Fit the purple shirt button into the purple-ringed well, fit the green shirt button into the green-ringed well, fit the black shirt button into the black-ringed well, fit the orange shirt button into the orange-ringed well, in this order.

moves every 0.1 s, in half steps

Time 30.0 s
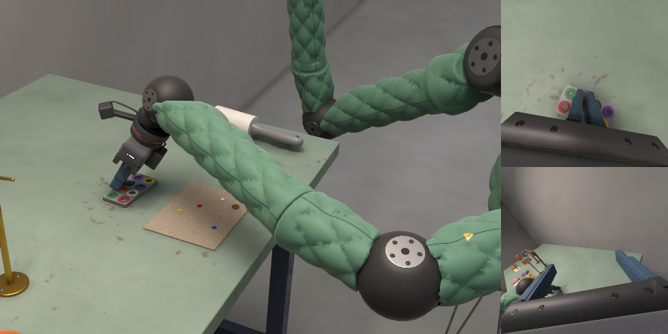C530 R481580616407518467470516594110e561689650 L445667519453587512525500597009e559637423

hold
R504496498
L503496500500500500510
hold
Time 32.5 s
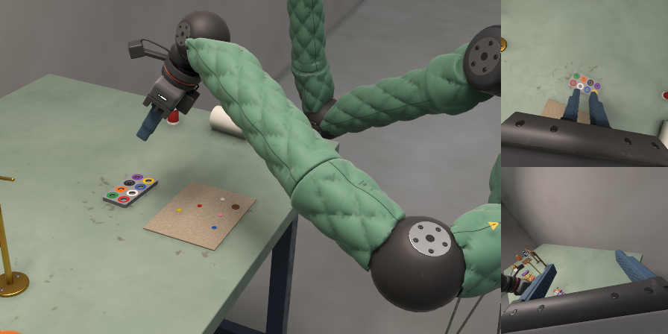C530 R481580616407518467470516594110e561689650 L460637515453587512525500597019e561624413

hold
hold
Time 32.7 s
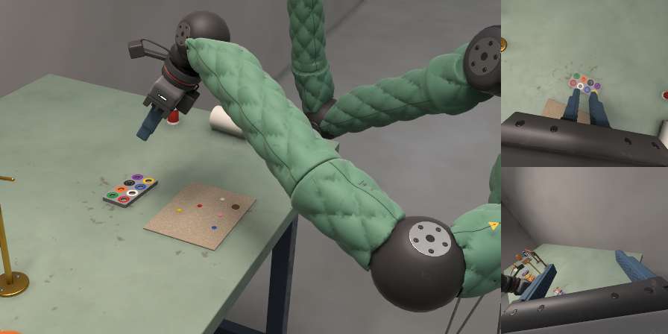C530 R482580616407518467470516594110e561689650 L460637515453587512525500597019e561624413

hold
hold
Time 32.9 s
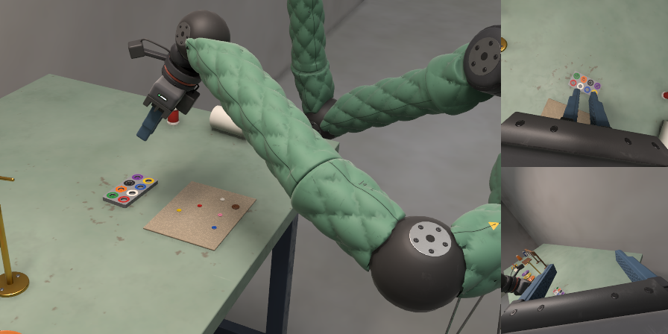C530 R482580616407518467470516594110e561689650 L460637515453587512525500597019e561624413

hold
hold
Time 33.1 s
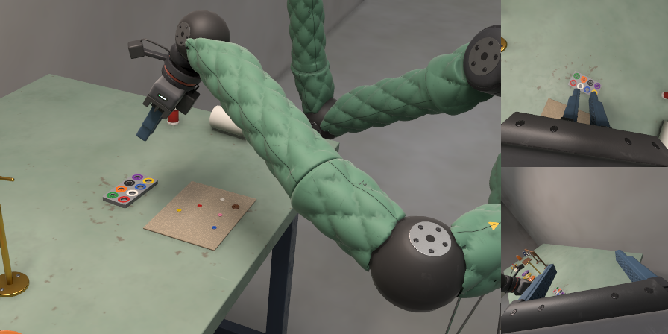C530 R482580616407518467470516594110e561689650 L460637515453587512525500597019e561624413

done
